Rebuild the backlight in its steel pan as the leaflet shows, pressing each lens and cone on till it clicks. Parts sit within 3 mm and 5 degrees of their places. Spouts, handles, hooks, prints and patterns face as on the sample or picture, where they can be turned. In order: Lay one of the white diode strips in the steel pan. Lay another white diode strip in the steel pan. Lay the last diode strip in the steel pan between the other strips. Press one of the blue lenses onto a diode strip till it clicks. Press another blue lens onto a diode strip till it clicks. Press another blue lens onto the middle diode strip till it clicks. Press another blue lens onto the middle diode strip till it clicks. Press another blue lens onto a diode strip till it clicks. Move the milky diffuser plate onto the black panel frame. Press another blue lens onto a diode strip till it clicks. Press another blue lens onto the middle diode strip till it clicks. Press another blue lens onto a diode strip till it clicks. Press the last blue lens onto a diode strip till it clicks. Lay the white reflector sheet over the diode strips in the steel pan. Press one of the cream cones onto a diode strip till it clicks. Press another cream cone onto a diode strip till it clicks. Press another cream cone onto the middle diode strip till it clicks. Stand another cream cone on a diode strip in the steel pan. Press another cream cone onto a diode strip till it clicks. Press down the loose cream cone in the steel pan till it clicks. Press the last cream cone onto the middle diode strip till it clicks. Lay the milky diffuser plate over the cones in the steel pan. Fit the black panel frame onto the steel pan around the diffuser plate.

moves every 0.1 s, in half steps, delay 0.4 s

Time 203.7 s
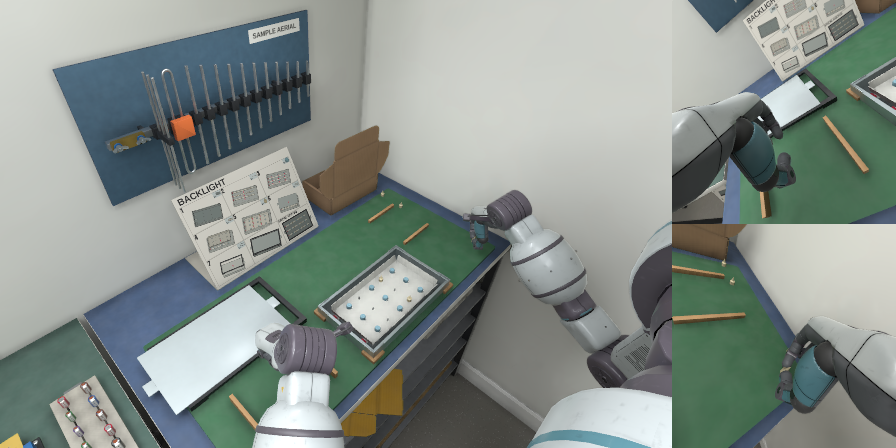C541 R610721483500600500514500599000t524543633i527571635m509554581e669719375 L472710370500600500571500430016t524467633i526416635m508445593e491696243

R411500445498494501500t501508497e454508493
R411502445500494502500e451508490
R411500445500494502500e452506494
R411500445498494500500e472498520
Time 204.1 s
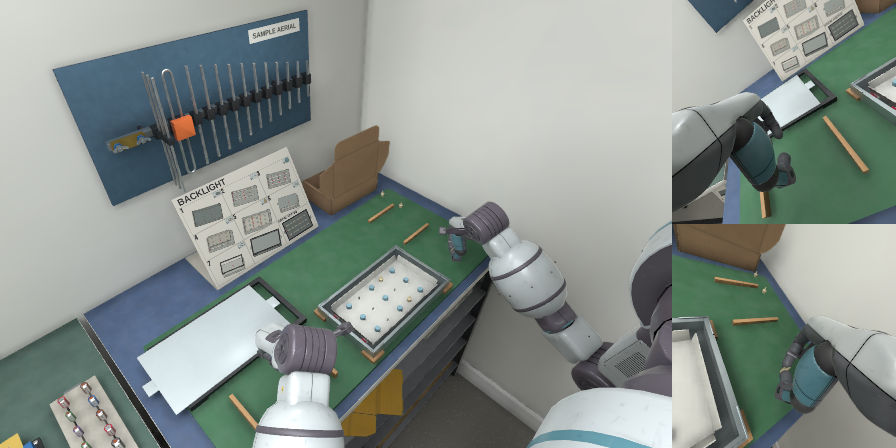C541 R590721470501600500510499600000t524543632i527571635m509555579e659722372 L473710370500600500571500430016t524467633i526416635m508445593e491696243

R412500447498494500500e472496522
R417502451500494502500e458500504
R423508452500494502500e453504489
R432514457e458504486
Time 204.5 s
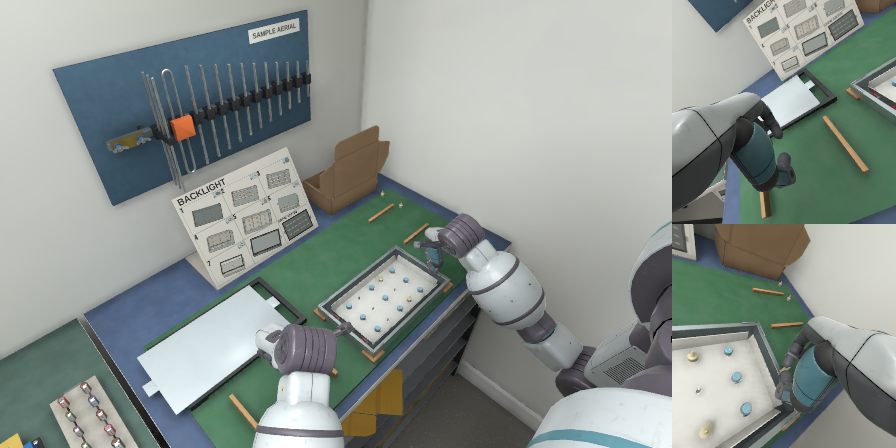C541 R571721458500600500505500600000t524544633i527571636m509555579e649723370 L473710370500600500571500430016t524467633i526416635m508445593e491696243

R452520470498496500500
R481530487e503500497
R498526500500500502500t501506498m500501499e521498507
Rt500505498i501493496
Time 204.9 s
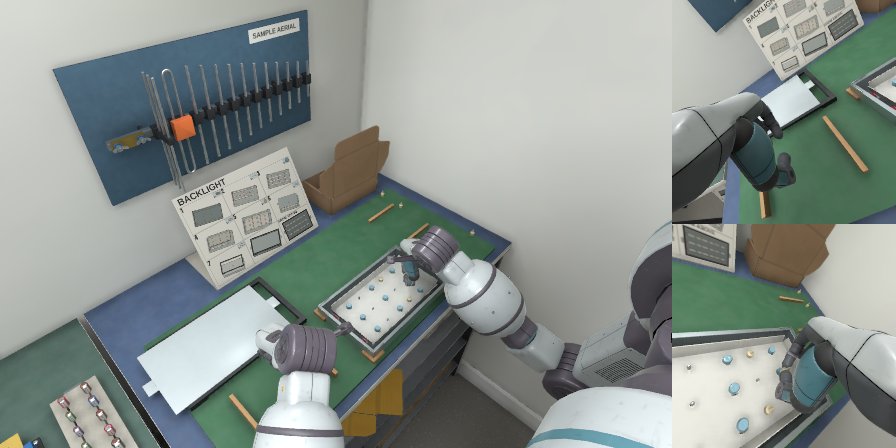C541 R552722447500600500501500600000t524544633i527571636m509555579e641723372 L473710370500600500571500430016t524467633i526416635m508445593e491696243

Rt500503499i501496498
Rm500500501
hold
R500504500m500499501
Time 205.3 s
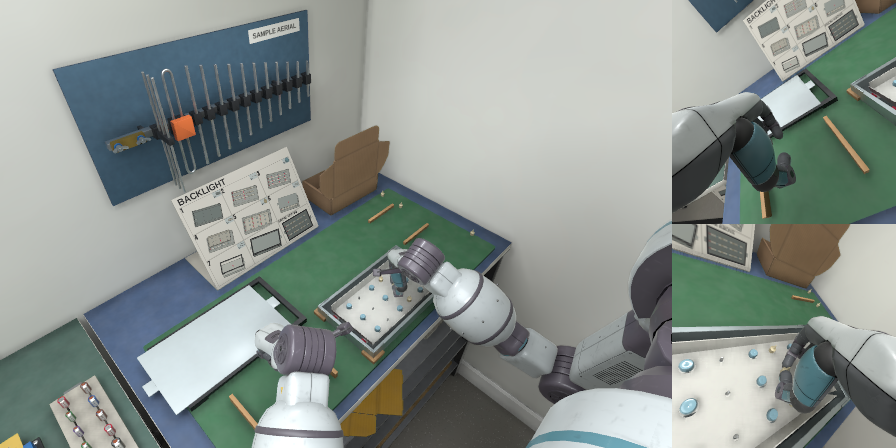C541 R546727443501600500500500600000t524544633i527571636m509556579e639723371 L472710370500600500571500430016t524467633i526416635m508445593e491696243

R501510502e513496514
R501516504e518496519
R500516502
R500512500
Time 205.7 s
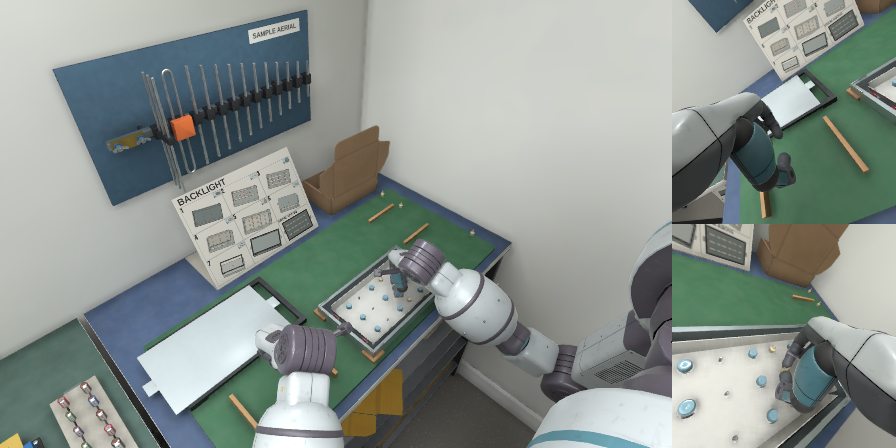C541 R546727443500600500500500600000t524543633i527571636m509556579e640723372 L472710369500600500571500430016t524467633i526416635m508445593e491696243

Rt501504499i501495497
Rt501505499i501494497
Rt501505498i501493496
Rt501506498i501492496
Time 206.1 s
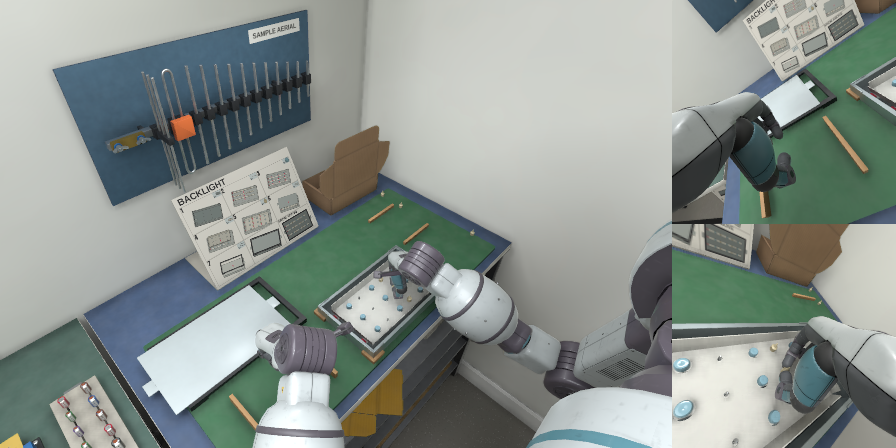C541 R546730444500600500500500600000t524543633i527571636m509555579e642723374 L473710370500600500571500430016t524467633i526416635m508445593e491696243

R499502498t502511495i502487493m500500501
R499504498t503518491i504481489
R499508498t503519490i504480488m500501500
R499516498m500500499
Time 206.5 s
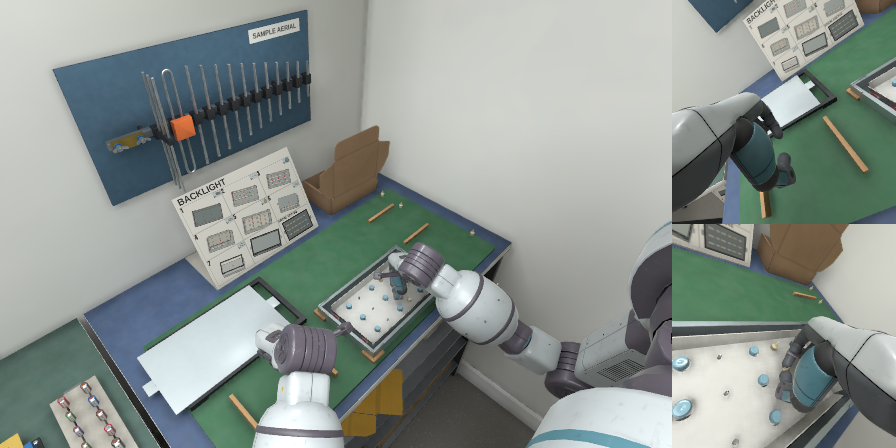C541 R546731444500600500500500600000t524544633i527571636m509555579e643723374 L473710370500600500571500430016t524467633i526416635m508445593e491696243

R499522498i504480487m500500499
R499528498
R498530500i504480488
R497530497
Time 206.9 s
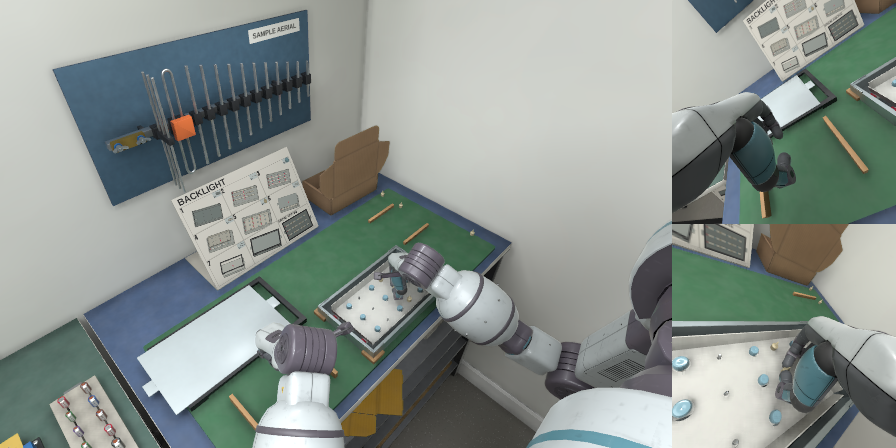C541 R546731444500600500500500600000t524544633i527571636m509556580e643723373 L473710370500600500571500430016t524467633i526416635m508445593e491696243

R497528497
hold
hold
R497516497
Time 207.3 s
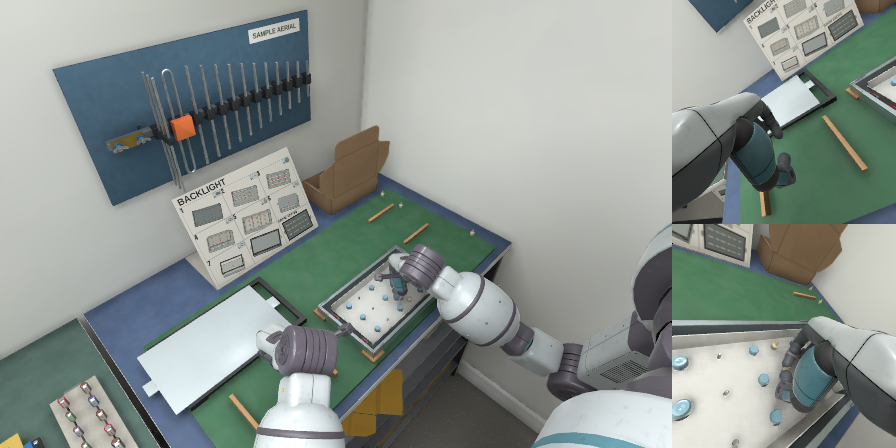C541 R547731444499600501500499600000t524544632i527571635m509556579e643723373 L473710369500600500571500430016t524467633i526416635m508445593e491696242

R497506497t502515494i503484493
R497502497t501505498i501494498
R497500497t500499499i500500499
R499500498t500499499i500501499
Rt500498499i500501499
